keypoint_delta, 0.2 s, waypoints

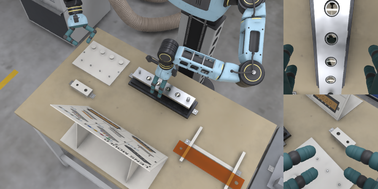R -250 1028 812, 17 67 -72, -97 0 -23, 37, tips 19 -26 111, 19 26 111, -19 26 111, -19 -26 111. L 101 1097 670, 0 100 0, 55 0 83, 112, tips 19 65 131, 19 -64 131, -19 -65 131, -19 65 131. Base. Camera 1201, 0 87 49, 100 -1 0

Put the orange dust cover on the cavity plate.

R500500500504500501496500499t500500500i500500500m500500500r500500500 L506492489484501486515501515t500489500i500511500m500512500r500490500 B500500500
